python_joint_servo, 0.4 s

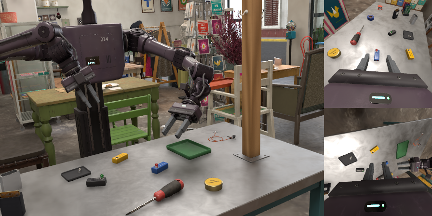R joints 90 61 -76 115 -76 5 150, 495 -162 1084, 26 36 -89, 1 93 38, 24. L joints 68 27 -70 53 -50 23 -140, 688 46 973, 26 -79 -55, -95 -31 0, 50. Torso joints 770. Camera 1601 -486 1337, -85 47 -25, 49 87 -7
right.servo_j([1.575, 1.057, -1.334, 2.008, -1.321, 0.095, 2.618])
right.gripper.move(0.024)
left.servo_j([1.191, 0.469, -1.217, 0.926, -0.873, 0.402, -2.435])
left.gripper.move(0.050)
torso.move(0.770)

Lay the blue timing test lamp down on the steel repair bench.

finish()
